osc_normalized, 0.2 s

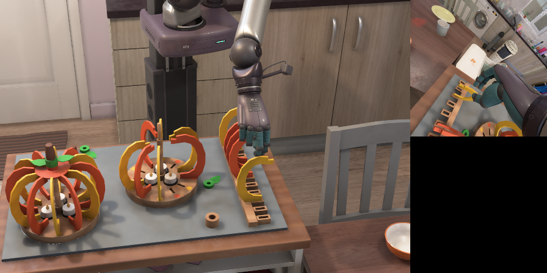R 701 -37 196, 0 -1 -100, 98 -19 0, 16, tips 15 31 124, 23 62 125, 7 63 125, -10 40 66, -22 39 59. Base. Camera 1829 -633 1076, -77 31 -56, 37 93 1

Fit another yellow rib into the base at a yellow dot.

[0.005, 0.015, -0.010, 0.005, 0.005, -0.021, 0.68, 0.000, 0.000, 0.000, 0.000, 0.000, 0.000, 0.000, 0.000, 0.000, 0.000, 0.000, 0.000, 0.000, 0.000, 0.000, 0.000, 0.000, 0.000]
